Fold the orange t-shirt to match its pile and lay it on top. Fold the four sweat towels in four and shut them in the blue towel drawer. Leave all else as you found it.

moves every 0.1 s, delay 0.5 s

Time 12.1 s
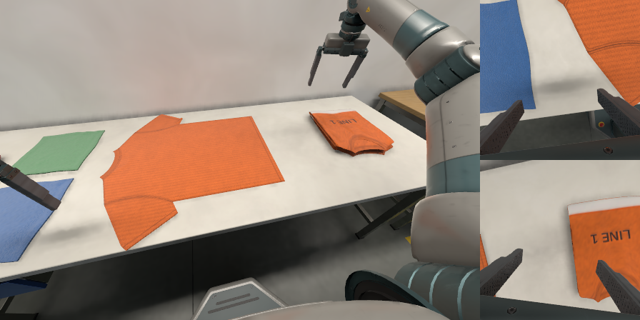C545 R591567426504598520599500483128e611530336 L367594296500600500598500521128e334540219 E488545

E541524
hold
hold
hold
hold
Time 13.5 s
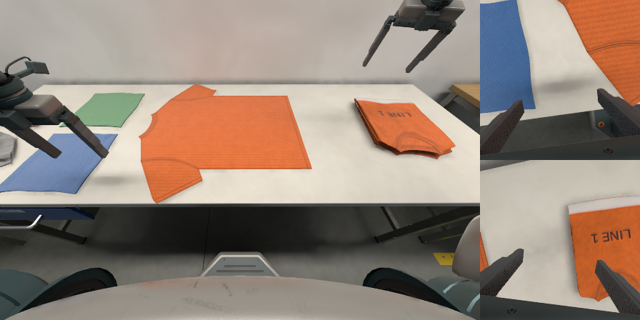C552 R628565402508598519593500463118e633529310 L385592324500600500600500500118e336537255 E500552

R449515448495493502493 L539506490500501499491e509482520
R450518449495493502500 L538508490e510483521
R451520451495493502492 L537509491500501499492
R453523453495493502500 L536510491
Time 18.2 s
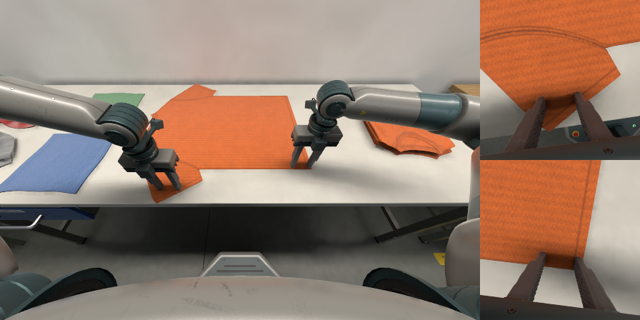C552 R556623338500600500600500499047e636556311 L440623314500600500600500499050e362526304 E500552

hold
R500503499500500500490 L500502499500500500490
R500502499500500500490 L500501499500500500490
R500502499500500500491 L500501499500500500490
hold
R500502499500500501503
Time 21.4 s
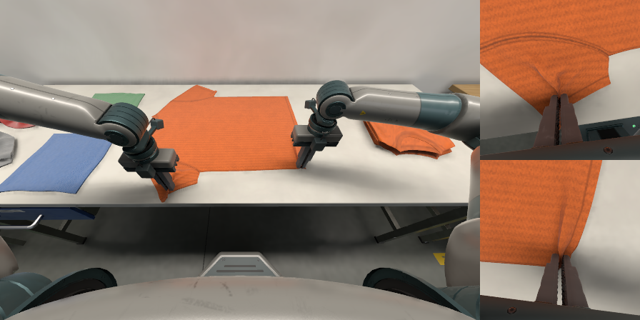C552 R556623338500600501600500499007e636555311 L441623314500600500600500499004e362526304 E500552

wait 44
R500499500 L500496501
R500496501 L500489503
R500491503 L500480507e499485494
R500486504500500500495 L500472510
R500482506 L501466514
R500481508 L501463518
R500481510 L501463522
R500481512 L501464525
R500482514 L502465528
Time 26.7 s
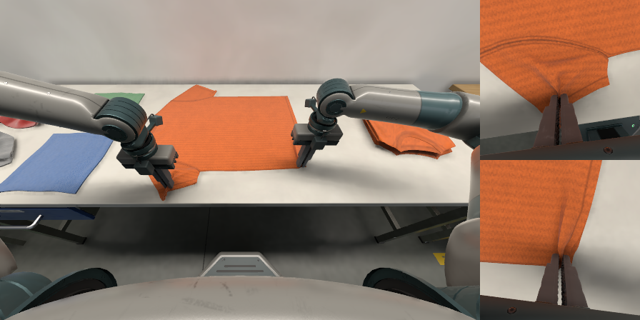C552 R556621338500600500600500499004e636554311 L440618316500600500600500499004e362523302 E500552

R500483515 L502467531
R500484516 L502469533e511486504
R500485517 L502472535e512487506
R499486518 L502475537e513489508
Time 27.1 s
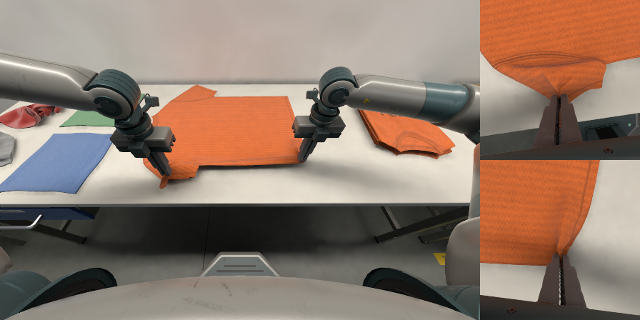C552 R556615341500600500600500499004e635552312 L441607322500600500600500499004e362517300 E500552

R499487518 L502477538e514492510
R500489519 L502480539e515494512
R500490519 L502483541
R500491520 L502486542
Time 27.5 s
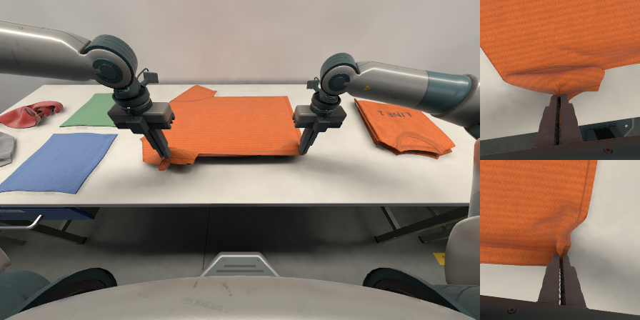C552 R555610347500600500600500499004e633549313 L441598333500600500600500499004e365512300 E500552

R500492521 L502488543
R500494522 L502492543
R499497521e490497508 L502496543e520502519
R499499521e490497508 L502500544e521504520
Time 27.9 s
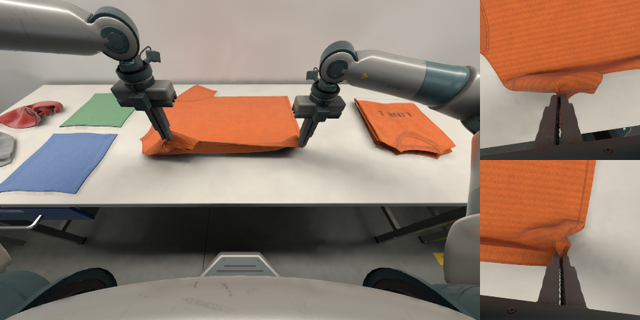C552 R555607352500600500600500499004e631547315 L442591345500600500600500499004e369510303 E500552

R499500521 L502502544e523505521
R500501522 L502504544e523508522
R499501522 L502507543e523510522
R499503521 L502511542
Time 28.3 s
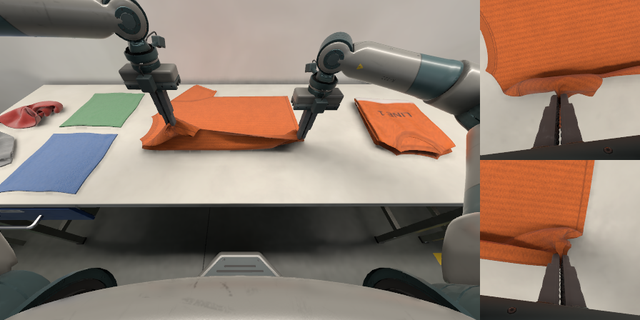C552 R555605359500600500600500499004e628547317 L443588358500600499600500499004e374510309 E500552

R499506520 L502515541
R500508519 L502519539
R500510519 L502521538
R500511518 L502525536
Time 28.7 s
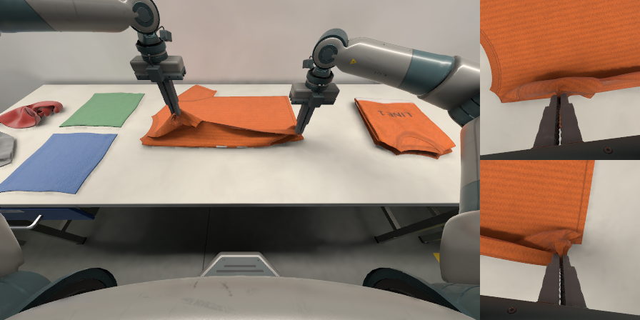C552 R555605366500600500600500499004e625546319 L443590372500600499600500499004e381512315 E500552

R500513517 L501528534e524521521
R499514516 L501531531
R499516514 L501533527
R499516511 L501533523
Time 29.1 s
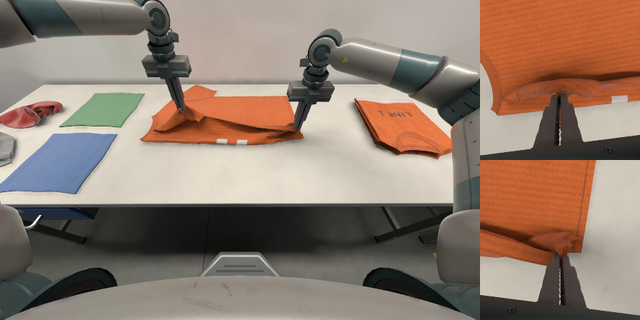C552 R555608373500600500600500499004e622547322 L444595385500600499600500499004e388517322 E500552

R500515509 L501532519
R500513507 L500528514
R500510505 L500522510
R500507502 L500514505
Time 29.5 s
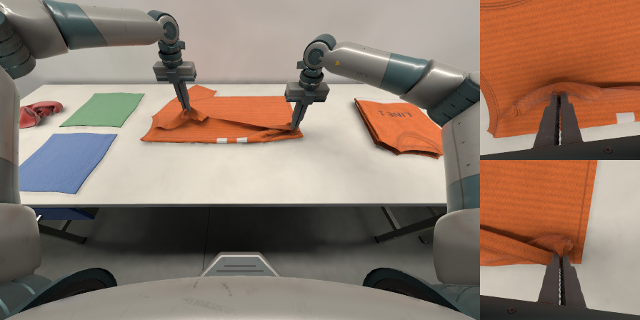C552 R554612378500600500600500499004e620549324 L444604395500600499600500499004e394523327 E500552

L500507502
L500502500
hold
hold
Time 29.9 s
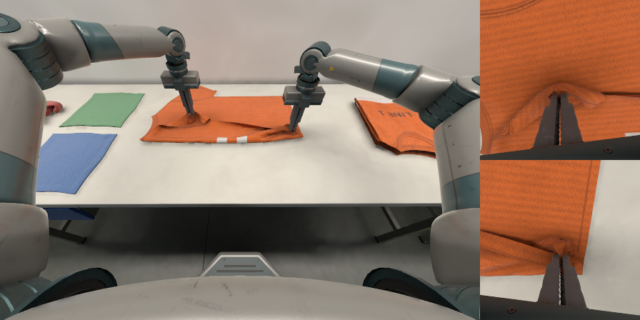C552 R554617381500600500600500499004e618552324 L445615401500600500600500499004e398530331 E500552

hold
hold
L500499498 B501500500
R499499497 L500499496 B502500500
R499499495 L500499495 B504500500
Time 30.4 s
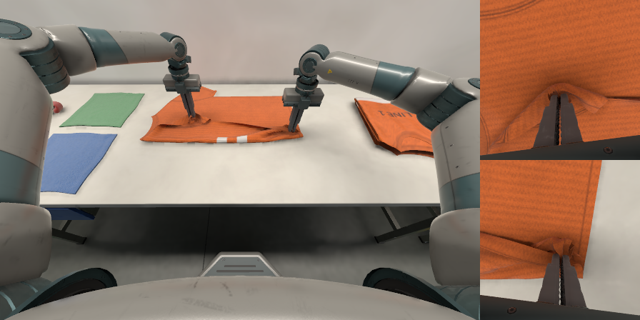C552 R555618381500600500600500499004e618552324 L445616402500600500600500499004e398531331 E500552

R499499493 L499499493 B505500500
R500499491 L499499491 B507500500
R500499489 L499499489e497496498 B508500500
R500499487 L500499487 B510500500
R500499486 L499499485 B511500500
R500499484 L500499484 B512500500
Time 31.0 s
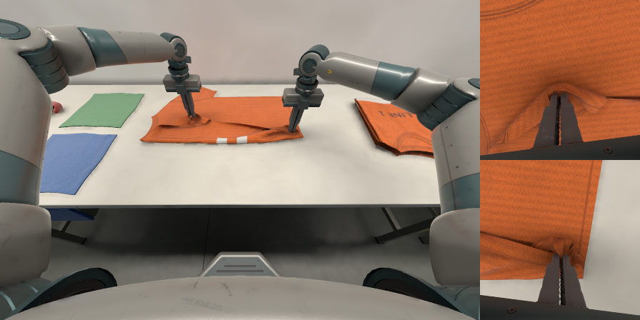C552 R554618380500600500600500499004e619552324 L445616401500600500600500499004e398531331 E500552

R499499483499500500500 L499499482 B513500499
R499499481 L499499481 B515500499
R499499480 L499499479 B516500500
R499500479 L499500479 B516499500
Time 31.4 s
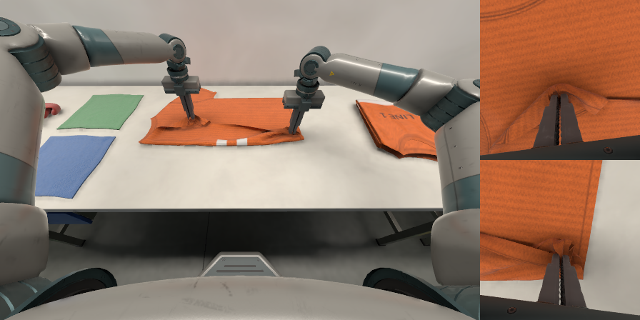C552 R554618377500600501600500499004e621553323 L444616397500600500600500499004e395529330 E500552

R499499478 L499500477 B516499500
R499499477 L500499476 B517500500
R499499476 L499498476 B517500500
R499499477 L499499477e491494493 B517500499
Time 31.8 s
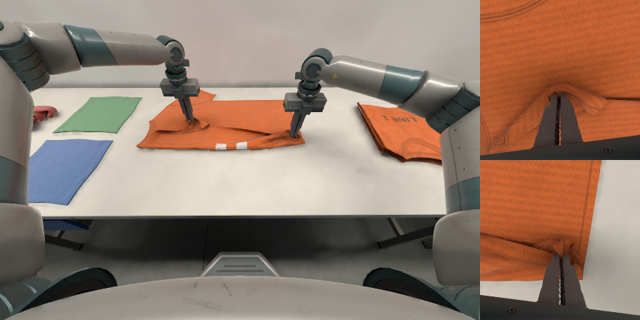C552 R554618372500600500600500499004e623553322 L444616392500600501600500499004e391528327 E500552

R499499476 L499499476499499500500 B518500500
R500499476 L500499476 B518500500
R499500477 L499499476 B517499500
R499500477 L499499477 B517500499
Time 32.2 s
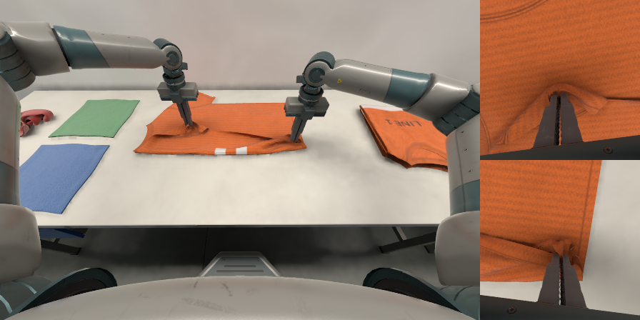C552 R554618365500600500600500499004e626553319 L444616385500600501600500499004e387527325 E500552

R500499477e506499495 L499498477 B516500500
R499499478e507496495 L499499478 B516500500
R499499479e505497496 L499500479 B515499500
R500499481 L500499480 B514500499
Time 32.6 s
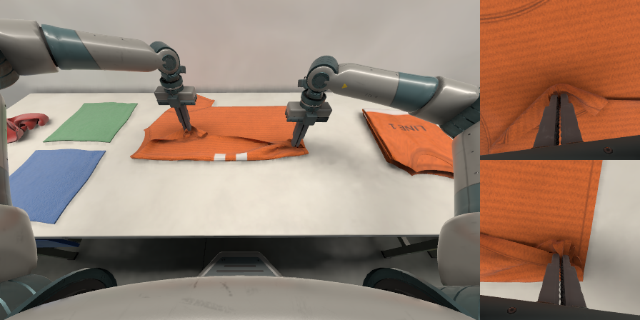C552 R554618358500600500600500499004e628553317 L444616378500600500600500500004e384525322 E500552

R500499482 L499499482 B512500499
R500499483 L499498483 B511500500
R499499484 L499499484 B511500500
R500499487 L500500486 B509500500
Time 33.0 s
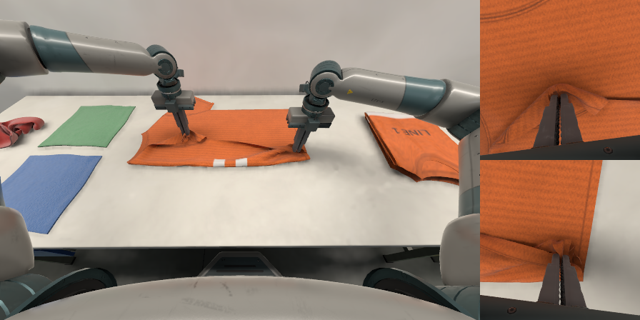C552 R553618351500600500600500499004e631552316 L444616371500600500600500500004e381524320 E500552

R499500489 L500500488 B508500500
R500499491 L500499490 B506500500
R500499492 L500498492 B505500500
R500499494 L500499494
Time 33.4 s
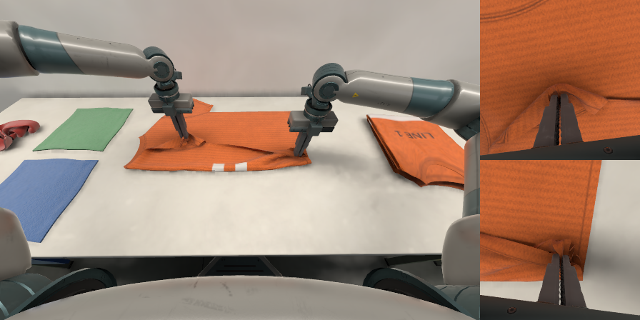C552 R553618346500600500600500499004e632552314 L443615366500600500600500500004e378523317 E500552

Le501499501
hold
hold
hold
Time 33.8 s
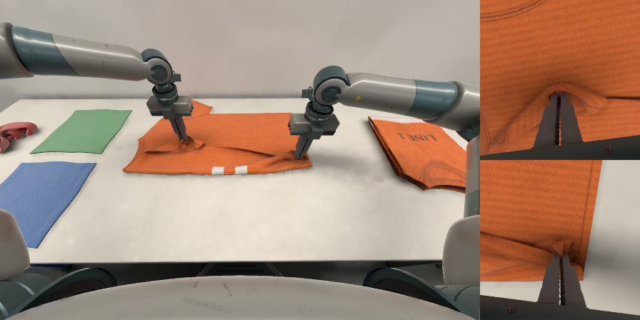C552 R553618343500600500600500499004e633552313 L443616363500600500600500500004e377523316 E500552

hold
hold
R500496497498500500500 L500496497498500500500
R500493495495500500500 L500492494496500500500
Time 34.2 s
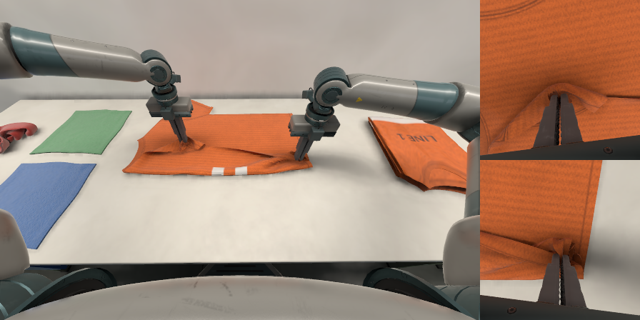C552 R553618343500600500600500499004e633552313 L443616362500600500600500500004e377523316 E500552

R500490492492500500500 L500488491492500500500
R500488489489500500500 L499485489490500500500
R500486488487500500500 L499483487487500500500
R500485487485500500500 L500482486485500500500
R500486487484500500500 L500484486484500500500
R500487487483500500500 L500486487484500500500
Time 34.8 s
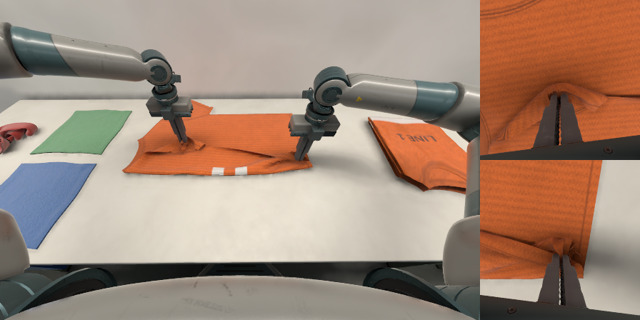C552 R553617342500600497600500499004e632552314 L443615362500600497600500500004e377522317 E500552

R500489488483500500500 L499488487484500500500
R500490489483500500500 L500489488484500500500
R500492490483499500500 L500491490484500500500
R500493492483499500500e488503510 L500493491484500500500e517507513
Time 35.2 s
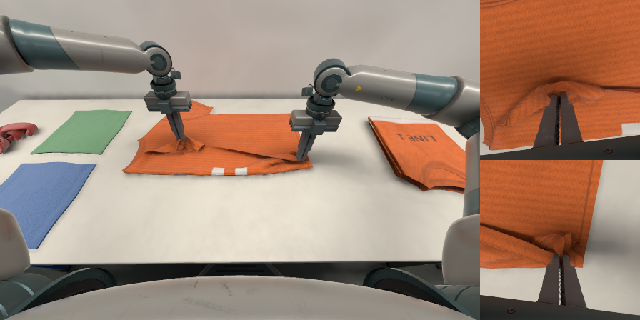C552 R553613338500599483600500499004e631551315 L443610358500599484600500500004e379522318 E500552

R500496493483500500500e487498510 L500495493484500500500e513505509
R500497494483500500500e486493510 L500497494484500500500e520510515
R500498494483500500500e485490511 L500499495484500500500
R500500495484500500500e486491510 L500502496484501501500
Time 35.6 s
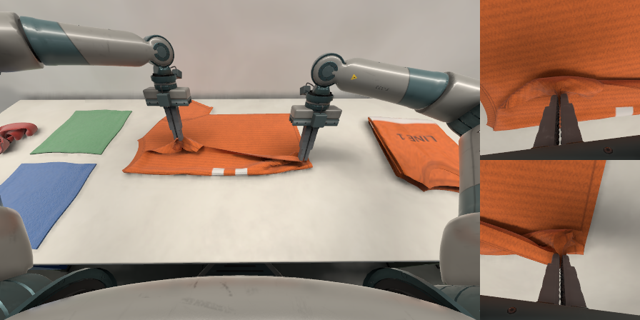C552 R553610335500594466600500499004e628551318 L443607354500594467600500500004e382523321 E500552

R500501496484500500500e483495512 L499505496484500501500
R500504497484500500500e481499513 L500508497485500500500
R501505497484500500500e481501513 L500510498485500500500
R500506498484500500500e480500513 L500512499485500500500
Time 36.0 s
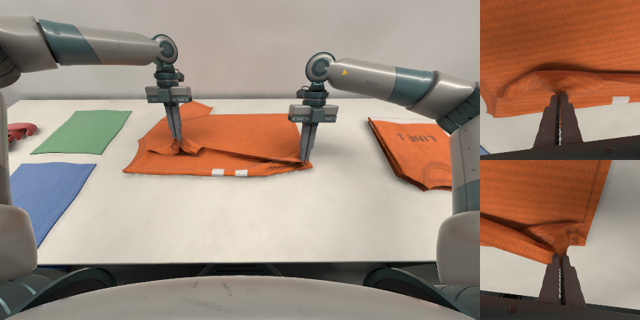C552 R553609333500586449600500500004e624550321 L443605352500587451600500500004e387526325 E500552

R501507498484500500500e478499514 L500513500485500500500
R501509499486500500500e476499515 L500515500486500500500
R501508500488500500500e480501512 L500514501489500500500
R500506500491500500500e483502510 L500511501491501500500
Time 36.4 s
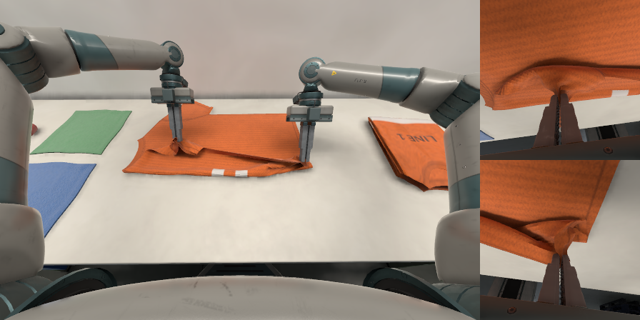C552 R554609332500575434600500500004e619548324 L443606352500578437600500500004e393532329 E500552

R500504500e488502507 L500507500
Re491500505
R501501499
hold
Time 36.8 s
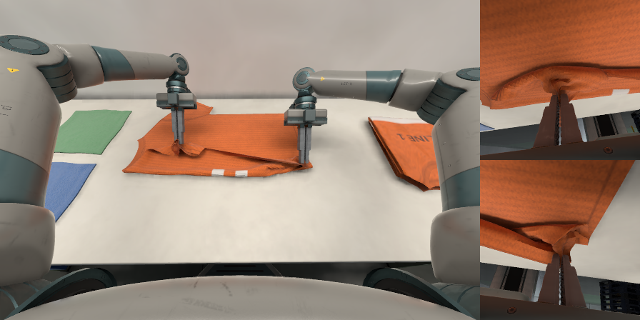C552 R554612332500563422600500500004e613548328 L443611352500567425600500500004e400540334 E500552

hold
hold
hold
R500495496 L500492495
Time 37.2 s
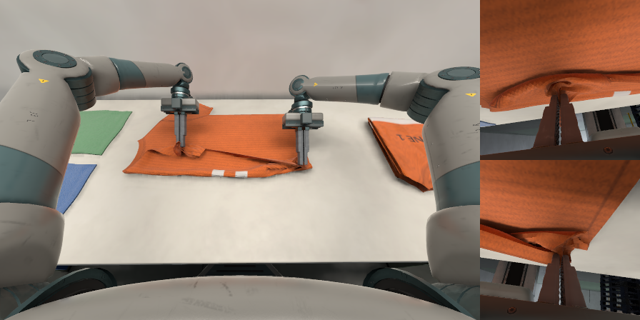C552 R554614332500558418600500500004e611548329 L443614352500562421600500499004e403544335 E500552

R500490493 L500483491
R500484489501500500500 L499472485
R500480485502500500500 L499465480501500500500
R500480482503500500500 L499460475
R500481480503500500500 L499458470501499500500e478469485
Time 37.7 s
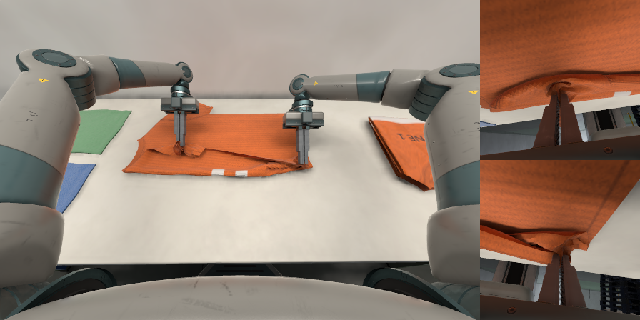C552 R554613332500558418600500500004e611547329 L443613352500562421600500499004e403543335 E500552

R501486479504500500500 L499460467501499500500
R501491478505500500500 L499464464
R500496478507500500500 L499472462501500500500
R500500478509500500500 L499479461
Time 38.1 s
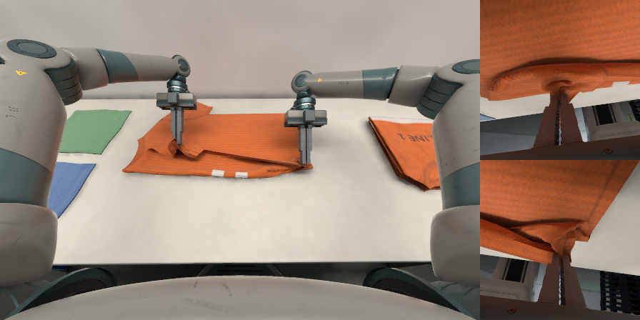C552 R554608328500559419600500500004e614544327 L443604347499563422600500499004e397537332 E500552

R500502478510500500500e516490487 L499487459502500500500
R500503478510501500500e517490486 L499492457503500499500
R501503479510501500500e515491487 L498496454504500499500
R500503480510501500500e515492487 L498498451505500499500
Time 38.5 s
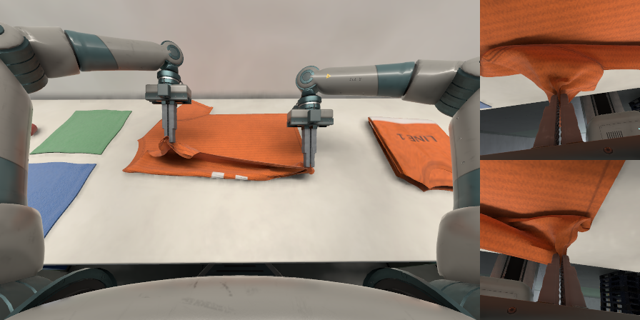C552 R554605322500564423600500500004e619540323 L443593337500564423600500500004e389528326 E500552

R500504482511500500500 L498499450505500500500
R500504483511500500500 L499500450506500500500
R500505484511500500500 L499503451507499500500e477491477
R501506485510500501500 L499507453509499500500
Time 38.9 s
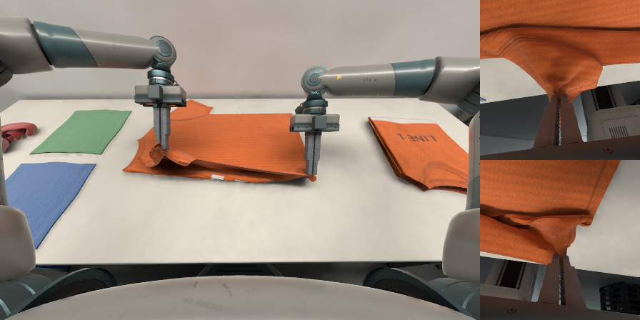C552 R554606315500571430600500500004e625537319 L442590324499566425600500499004e381523320 E500552

R501506486509500500500 L498512456510500500500
R501506488509500500500 L498515461510500500500
R500505491508500500500 L499515468509500499500
R500504493506500500500 L499513475507500499500
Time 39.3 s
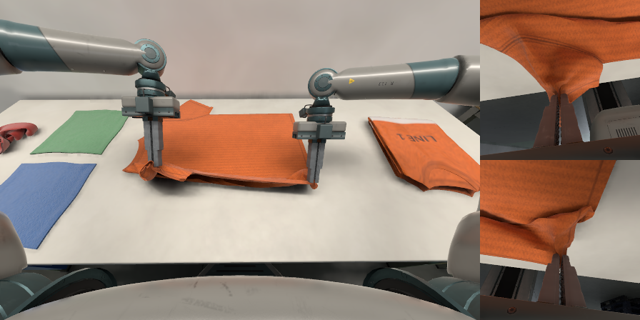C552 R554608310500579439600500500004e629535315 L442590309499571430600500499004e373521312 E500552

R500502495 L500509484505500499500
L500504491
hold
hold
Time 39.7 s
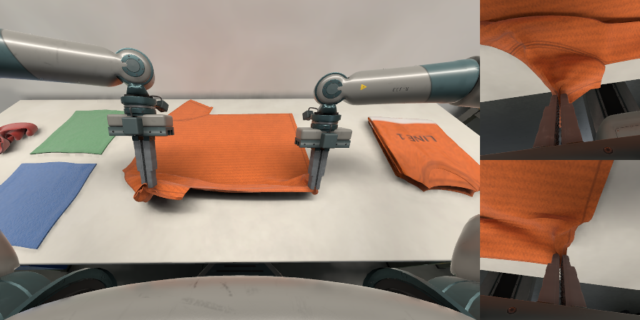C552 R555610307500585447600500500004e632534312 L441594297499578438600500499004e367519306 E500552

hold
R500498501499500500500 L500497505499500500500
R500497502497500500500 L500494512497500500500
R500496505494500500500 L501492521494500500500
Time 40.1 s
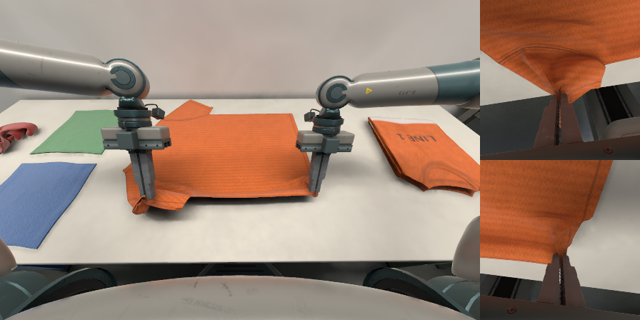C552 R555611306500586450600500500004e633534311 L441597293500581441600500499004e364520304 E500552

R500495507491500500500 L501490528492500501500e516502517
R500495510489500500500 L501491534490500501500e520503521
R500495511488500500500 L501491538489500501500e523505524
R500495513488500500500 L501494541489500500500e524509525
R500495513488500500500e484506515 L501498542489500500500e527512527
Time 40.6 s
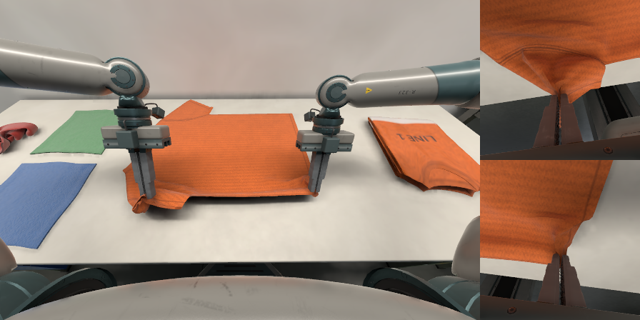C552 R555610306500586448600500500004e632534312 L441596295500580440600499499004e365520305 E500552

R500496514487500500500 L501503543490500500500e527515527
R500496515487500500500 L501507543491500500500e529517528
R500497516487500500500 L501511543492500500500
R500498517488500500500 L500514542493501500500
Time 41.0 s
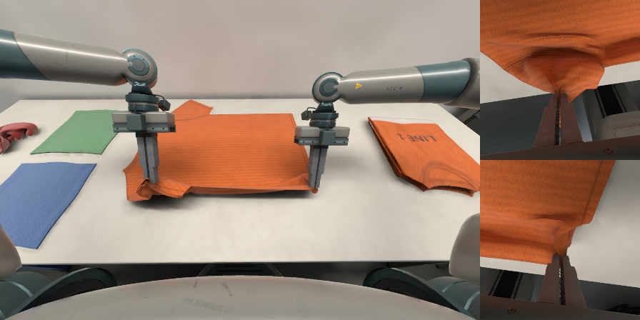C552 R555609309500579439600500500004e629537315 L442593306500573431600500500004e372521312 E500552

R500500518487500500500 L500518540495501501500
R500501519487500500500 L500521539497501501500
R500503521487500500500 L501525537498500501500
R500506522488500499500 L501528535e530524520
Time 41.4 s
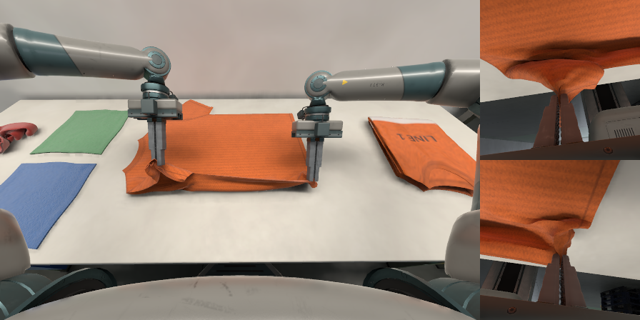C552 R555608314499569428600500500004e624539320 L442594319500564423600500500004e380526320 E500552

R500509522489499499500 L501529531
R500511521491499500500 L501529526
R501513517494499500500e478517513 L501526520
R501513513e483513510 L501522515
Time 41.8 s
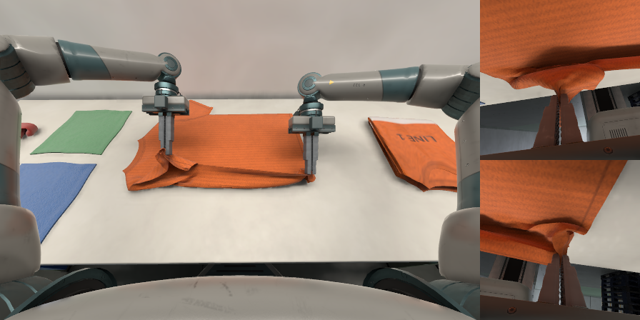C552 R555608320499559419600500499004e618544324 L442600332500559420600500499004e389534327 E500552

R501509507e489508506
R500505503e493504503 L500507504
hold
hold
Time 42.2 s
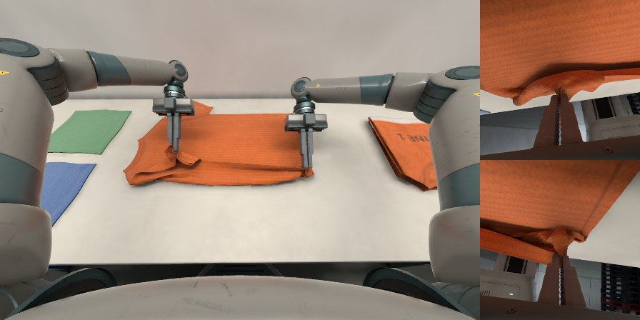C552 R555611328500548412600500500004e611550329 L442610343500558419600500500004e396540332 E500552

hold
hold
hold
hold
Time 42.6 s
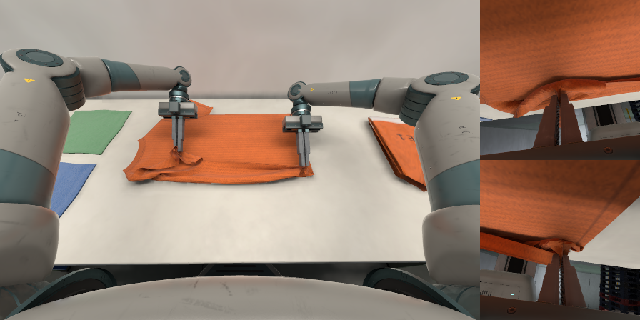C552 R555614330500547412600500500004e609552330 L443613345500559419600500500004e398543333 E500552

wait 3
R500501500 L499501504
R500502502 L499502508
R500503503 L499503512
R500504503 L499503513
L499502510
hold
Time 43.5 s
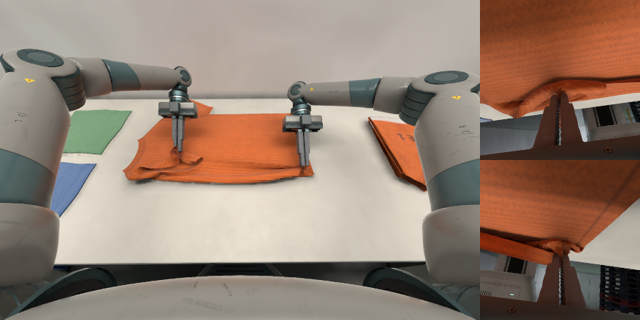C552 R555614330500547412600500500004e609551330 L443613345500559419600500500004e398543333 E500552

hold
hold
L500500499
hold
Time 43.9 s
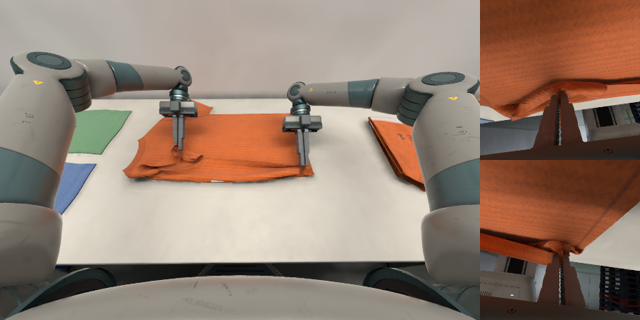C552 R555615331500547412600500500004e608552331 L442614349500559419600500500004e402545334 E500552

hold
hold
R500499499500500500540 L500499499500500500540
R500499499500500500540 L500499499500500500540
R500499499500500500538 L500499499500500500538
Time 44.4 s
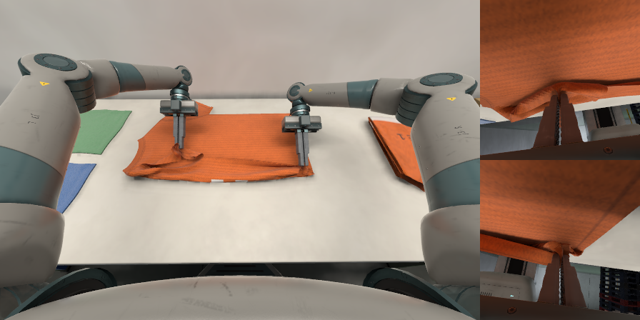C552 R555615331500547412600500500004e608553331 L442615350500559419600500500004e402545335 E500552

hold
hold
hold
hold
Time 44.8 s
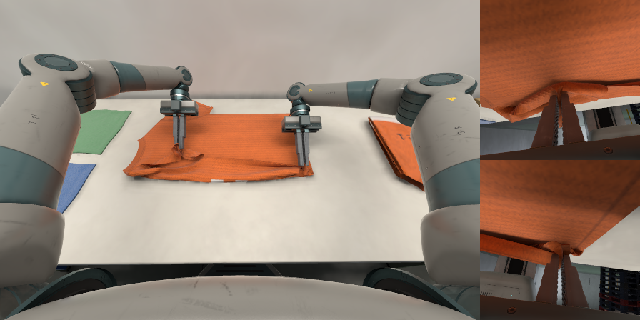C552 R555615331500547412600500500037e608553331 L442615350500559419600500500038e402545335 E500552

hold
hold
R500498503503500500500 L500497503503500500500
R500496508506500500500 L500495508505500500500
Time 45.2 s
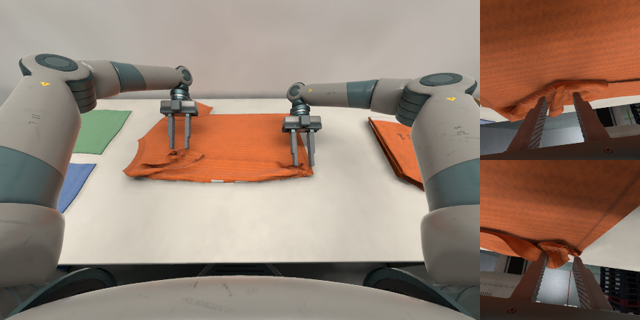C552 R555615331500547412600500500045e608553331 L442615350500559419600500500045e402546335 E500552

R500493515511500500500 L500492514509500500500
R500491519515500500500 L500489518512500500500
R500488524518500500500 L500486521516500499500e498476497
R500486527521501500500 L499485523518500500500
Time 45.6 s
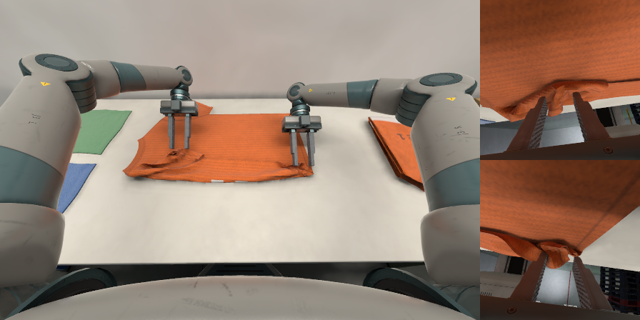C552 R555615331500547412600500500045e608552331 L442615350500559419600500500045e402545335 E500552

R500484529522500500500 L499483523519500500500
R500483529523500500500e505470494 L499483523519500500500
R500482530522500500500 L500482523519500500500
R500481530522500500500 L499481523519500500500
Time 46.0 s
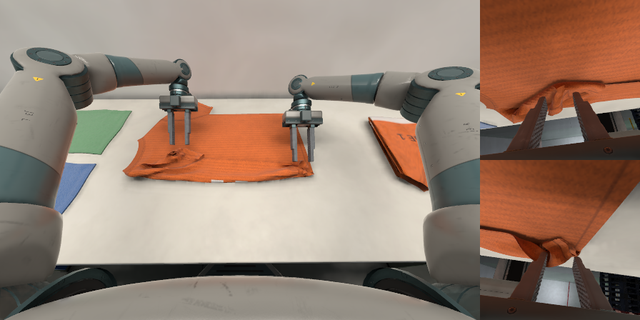C552 R555613337500559419600500500045e609548330 L442612356500568426600500500045e402541334 E500552

R500480530522500500500 L499480522519500500500
R500480530523500500500 L499480521519500499500
R500478529523500500500 L499479521519500499500
R500478529523500500500 L499480519519500499500
